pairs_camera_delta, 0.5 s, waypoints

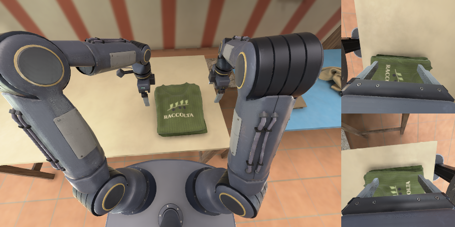R 215 -113 675, 0 52 86, 6 85 -52, 110. L -113 -96 665, 0 52 85, -6 -85 52, 110. Base. Camera 731, 0 -52 -86

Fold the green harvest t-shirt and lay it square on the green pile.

done
